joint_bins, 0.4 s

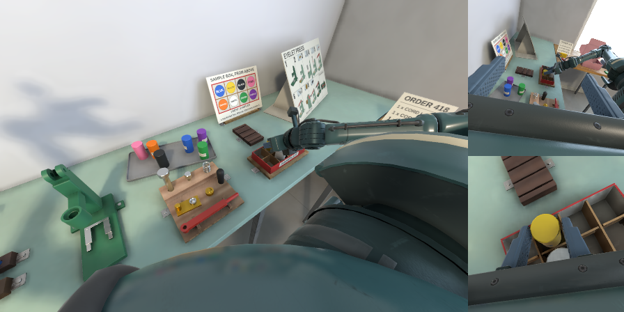R joints 77 104 -102 133 29 -45 -108, 386 -443 68, 69 -18 -70, -26 -97 0, 44. L joints 69 36 -22 80 -51 82 -38, 501 149 430, -2 -100 -7, -100 2 7, 110. Torso joints 393. Base. Head -36 45. Camera 95 -48 467, 57 -42 -70, -59 -81 0

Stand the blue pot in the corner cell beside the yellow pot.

128 130 133 130 135 126 123 121 128 128 128 128 128 128 128 255 128 128 128 128 128 128
